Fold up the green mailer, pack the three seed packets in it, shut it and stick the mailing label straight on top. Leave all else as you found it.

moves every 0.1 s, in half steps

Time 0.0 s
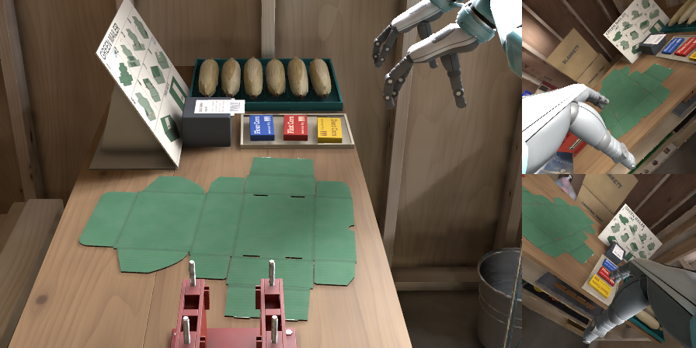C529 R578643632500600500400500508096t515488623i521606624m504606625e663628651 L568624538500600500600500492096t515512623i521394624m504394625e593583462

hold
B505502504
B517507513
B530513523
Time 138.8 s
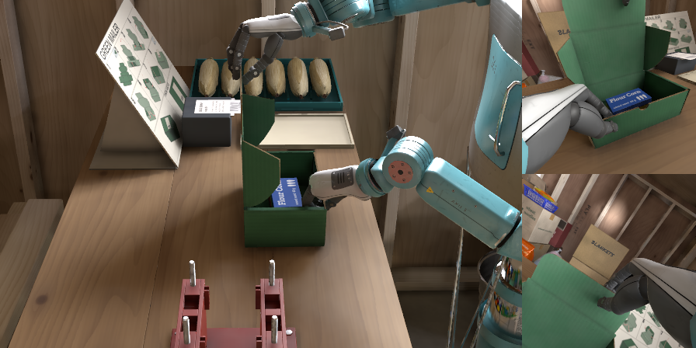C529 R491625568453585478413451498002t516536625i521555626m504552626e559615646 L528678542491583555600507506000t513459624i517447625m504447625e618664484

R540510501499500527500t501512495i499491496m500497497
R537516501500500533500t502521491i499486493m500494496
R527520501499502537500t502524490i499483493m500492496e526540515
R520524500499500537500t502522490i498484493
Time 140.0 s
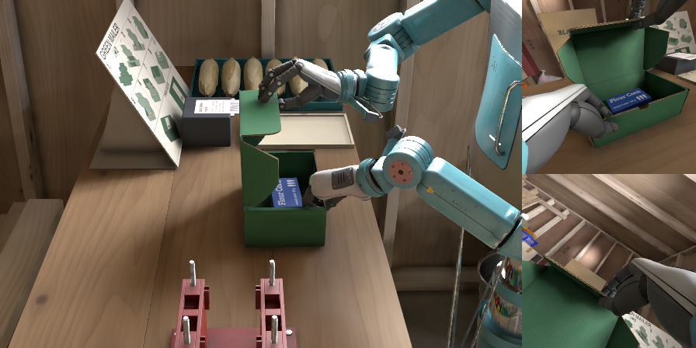C529 R503638568415547477452412499004t515539623i519556626m503559627e574636651 L528678542491583555600507506000t513459624i517447625m504447625e618664484

R500520497501500493500t501503499i500501500
R500518497501500493500t501502499i500500499m500497499
R500518497499500492500t501501499i500502499m500497498
R500524497500500490500t501492499i500509499m500506498
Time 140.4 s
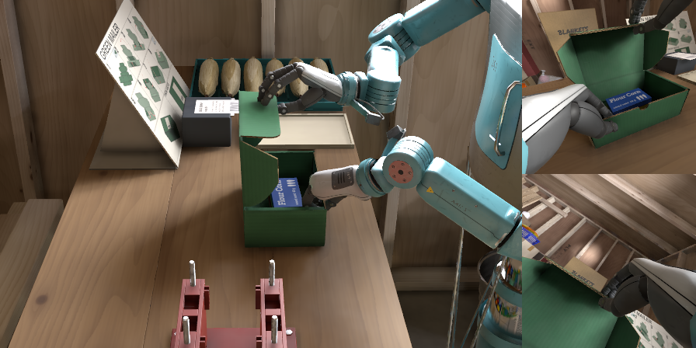C529 R504640568416549477450414499009t515537623i519560626m502564627e574637651 L528678542491583555600507506000t513459624i517447625m504447625e618664484

R497526498500500490500t501495500i501505499m501499497
R497530498501500488500t500488501i502508500m501503497
R497530498500498487500i501504500m502500497
R496532499500498487500t499491501i501506500m502503497
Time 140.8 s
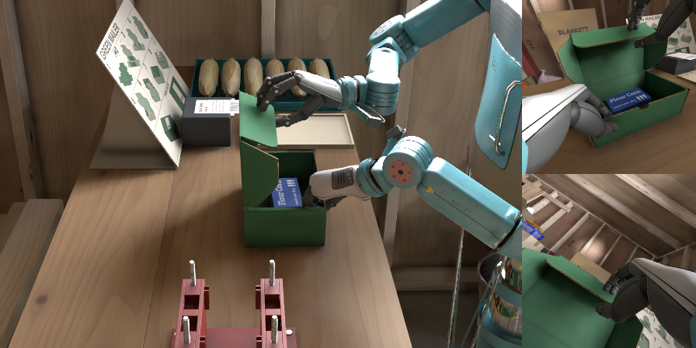C529 R504645568419555477444417499029t515526624i521568625m503572624e575638651 L528678542491583555600507506000t513459624i517447625m504447625e618664484

R493532499501500486500
R488532499501500483500t500496501i500504501m502501500
R487530497499500484500
R490520500500500490500m500499501
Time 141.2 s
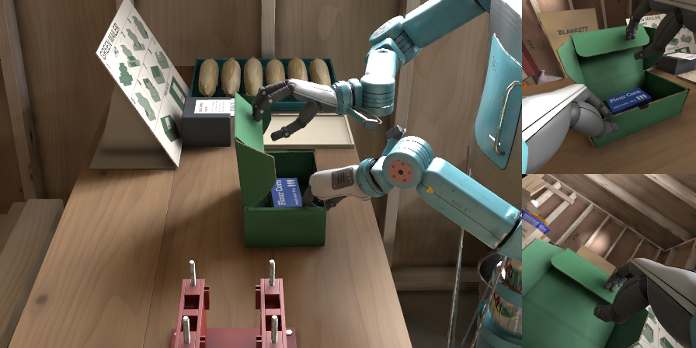C529 R503650568425562477437422499038t515521625i521573626m506575624e575638650 L528678542491583555600507506000t513459624i517447625m504447625e618664484

Rm500498501
Rm500497501
Rm499497501
Rm499496500
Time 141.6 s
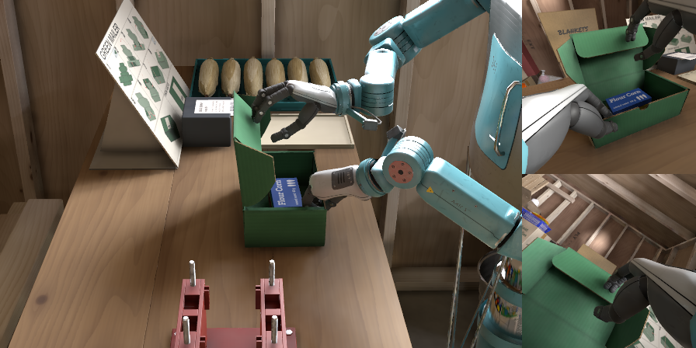C529 R503651568425562477436423498038t515521625i521573626m505574625e575638650 L528678542491583555600507506000t513459624i517447625m504447625e618664484

hold
R499506502m499497500e494494501 Lt498480492i503514494m500507497
R514504501501500496500 Lt499492497i501505498m500503499
R532502504501500493500 L501508498t500501500i499500500m500499500
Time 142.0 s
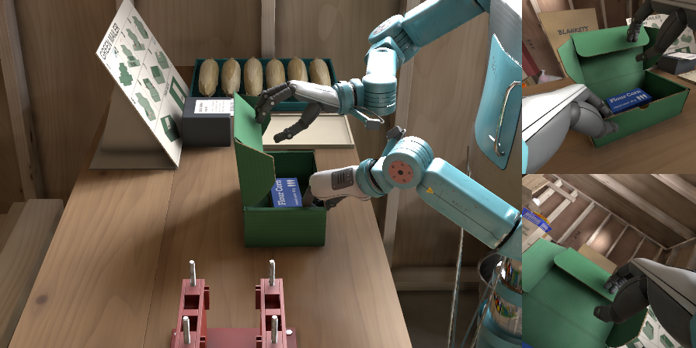C529 R504651568426563477436423498037t515521625i521573626m504572625e574637651 L528678542491583555600507506000t514459624i519447625m503447625e618664484

R542502507499498492500i500501499m499500500 L500504500i498499500
R541502512496498489500t500499499 L500498500t499499500i499500500
R537500521495496484500t500499500m500501501 L501490498t499500500
R530496533493494479500t500498500i500502500m500502500 L502482494t499501499i500499499m500499499
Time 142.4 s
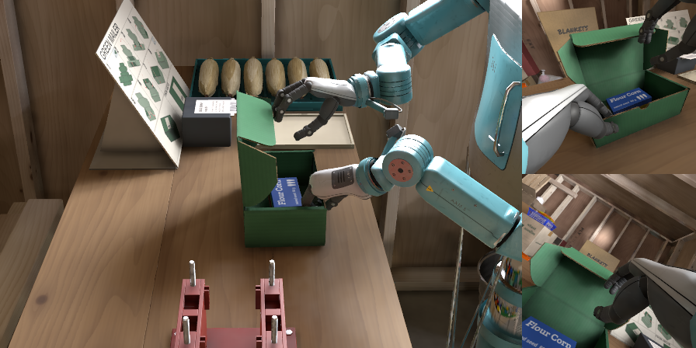C529 R514651572433570474428431498038t515520624i521574625m504573626e578638656 L528677541492584554600506506002t513461625i516445625m504445626e617664484

R522492553490490477500t500498500m500504500e520456569 L501472486t500508499i500492499m500492499
R516490568485488473500 L503466477t501503499i501497500m500498500
R504490576482486471500t500498500i500502500 L500464467502500501500t502506500i501494500m500495500
R497494576481486473500t500498500m500502500 L496466459504500501500i502496500
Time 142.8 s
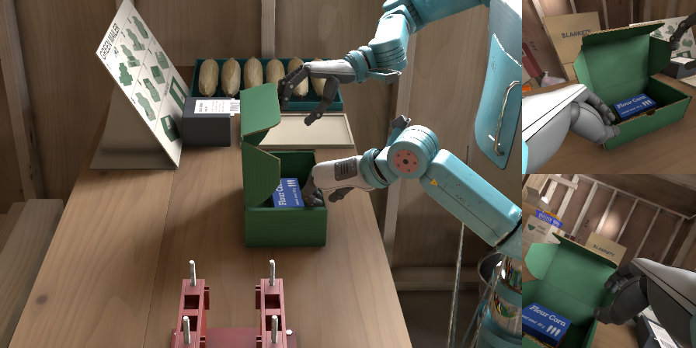C529 R517650585451577460416446498043t515518624i521576625m504576625e584627672 L528670536491583555600507506013t514467624i517439625m504439625e616663481

R491496571480488474500t500498500i500502500 L487470445510502500500t501509501i503490501m500491500
R489498567478488476500t500498500i500502500 L481472433517504498500t501503501i503497501m500497501
R488500559478488476500t500498500m500501500 L474472432521504499500t500507500i502494500m500493500
R483500548480490474500t500498500i500502500m500502500 L468470440523502500500t500502500i501499500m501499500
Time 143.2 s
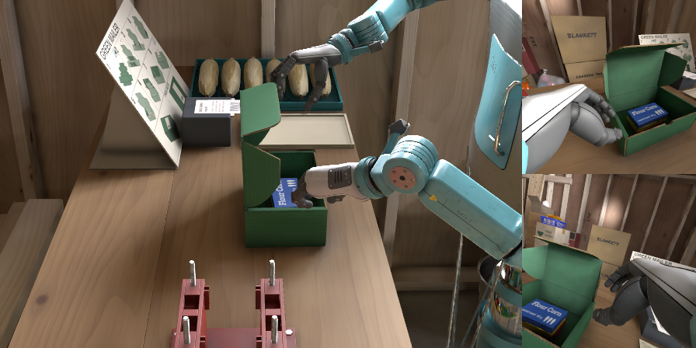C529 R516649597467577446409459498047t515516624i521578625m504578625e594614684 L525664524493577563600506504025t515473625i521433625m504433626e615660471

R472502539477490474500 L457468451522502502500t500507500i500494500m501493500
R460504532476492476500t500498500i500502500m501502500 L449466461520502500500t500502500i500499500m500498500
R452506523474492475500 L442468470518502499500t500506500i500494500m500494500
R449506514473492476500t500498500i500502500m500502500 L436474478518502499500t500501500i500499500m500499500
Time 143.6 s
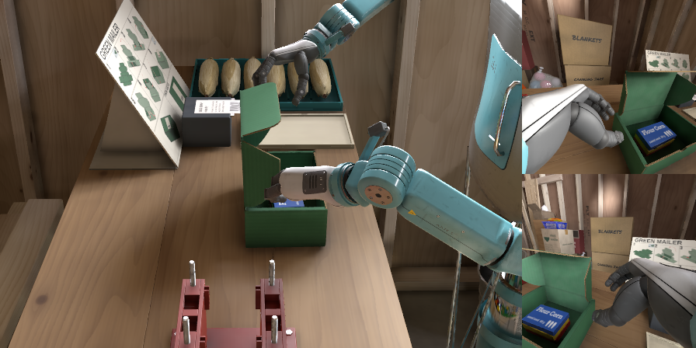C529 R508650603487570429402479497051t515514624i521580625m504580625e591606686 L513656516494565575600505503037t515479625i521427625m504427625e607656466

R449506504475496480500t500498500i500502500m500502500 L437482490517502501500t500506500i500494500m500494500
R451508498478500483500 L443492499514502501500t500508500i500493500m500493500
R456512491479500484500t501498500i500502500m500502500e428434449 L448496505514502501500t501502500i500498500m500498500
R460514479481498485500e436466445 L450498512513502500500t501505500i500496500m500496500
